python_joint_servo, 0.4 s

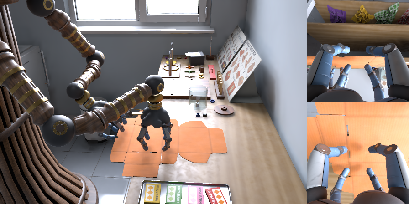R joints 30 41 -73 91 40 -102 0, 661 -74 39, 0 0 -100, 68 73 0, 94, tips 0 -57 179, 57 0 179, 0 57 179, -56 0 179. L joints 60 42 -139 128 -16 -93 44, 456 56 16, 66 2 -75, -55 69 -47, 74, tips 0 47 179, 47 0 179, 0 -47 179, -46 0 179. Torso joints 381. Base. Camera 798 -1160 799, -11 88 -45, 99 11 -3
right.servo_j([0.529, 0.712, -1.269, 1.591, 0.696, -1.780, 0.008])
right.gripper.move(0.094)
right.move_thumb(0.000, -0.057, 0.179)
right.move_index(0.057, 0.000, 0.179)
right.move_middle(0.000, 0.057, 0.179)
right.move_ring(-0.056, 0.000, 0.179)
left.servo_j([1.041, 0.726, -2.433, 2.226, -0.282, -1.627, 0.760])
left.gripper.move(0.074)
left.move_thumb(0.000, 0.047, 0.179)
left.move_index(0.047, 0.000, 0.179)
left.move_middle(0.000, -0.047, 0.179)
left.move_ring(-0.046, 0.000, 0.179)
torso.move(0.381)
base.move(0.000, 0.000, 0.000)

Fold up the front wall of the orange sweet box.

right.servo_j([0.538, 0.689, -1.284, 1.561, 0.672, -1.741, -0.013])
left.servo_j([1.026, 0.720, -2.377, 2.184, -0.254, -1.589, 0.736])
left.move_index(0.048, 0.000, 0.179)
left.move_ring(-0.047, 0.000, 0.180)
